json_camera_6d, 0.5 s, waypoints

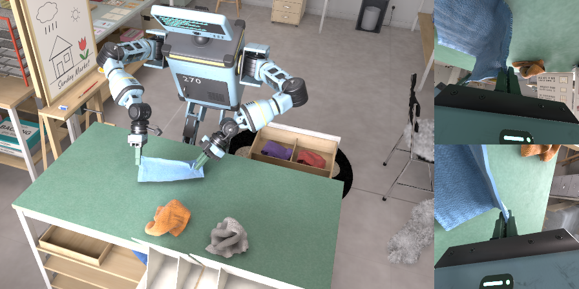R -324 72 1665, -6 99 16, -5 16 -99, 3. L -83 89 1659, -63 76 14, 51 54 -67, 3. Base. Camera 2019, 4 -78 -63
{"right": {"position": [-0.324, 0.072, 1.665], "rotation": [0.997, 0.068, -0.040, -0.051, 0.158, -0.986], "gripper": 0.003}, "left": {"position": [-0.083, 0.089, 1.659], "rotation": [0.584, 0.353, 0.731, 0.510, 0.541, -0.669], "gripper": 0.003}, "base": [0.000, 0.000, 0.000]}

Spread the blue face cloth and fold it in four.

{"right": {"position": [-0.321, 0.046, 1.709], "rotation": [0.998, 0.063, -0.027, -0.036, 0.149, -0.988], "gripper": 0.000}, "left": {"position": [-0.079, 0.059, 1.707], "rotation": [0.611, 0.386, 0.691, 0.435, 0.565, -0.701], "gripper": 0.000}, "base": [0.000, 0.000, 0.000]}
